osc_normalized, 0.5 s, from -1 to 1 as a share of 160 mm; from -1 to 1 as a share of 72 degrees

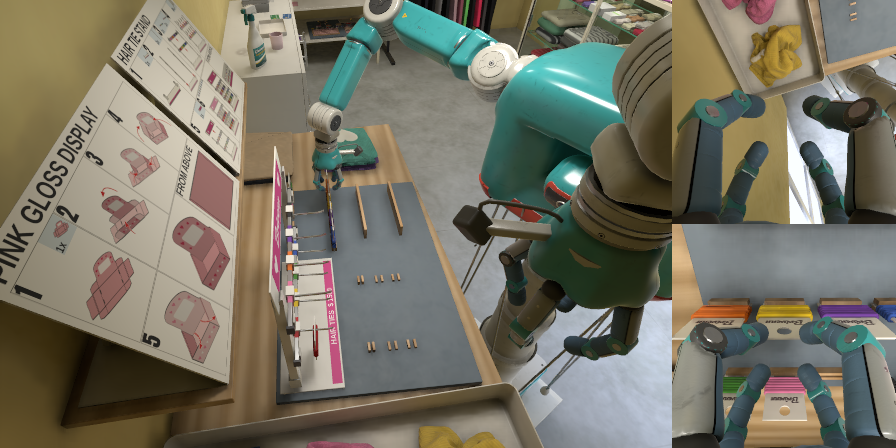R 294 -556 130, 0 -1 -100, 96 27 0, 36, tips 0 -25 123, 25 0 123, 0 25 123, -25 0 123. L 502 142 552, 0 0 -100, 0 -100 0, 42, tips 0 28 123, 28 0 123, 0 -28 123, -28 0 123. Base. Camera 750 185 861, -37 -58 -72, -82 57 -3

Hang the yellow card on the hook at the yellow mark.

[-0.004, 0.008, -0.168, -0.004, 0.006, 0.007, 0.64, 0.000, 0.044, 0.000, -0.043, 0.000, 0.000, 0.000, -0.047, 0.001, 0.037, 0.000, 0.001, 0.000, 0.000, 0.000, 0.000, 0.000, 0.000, 0.33, 0.000, 0.000, 0.000, 0.000, 0.000, 0.000, 0.000, 0.000, 0.000, 0.000, 0.000, 0.000, 0.000, 0.000, 0.000]
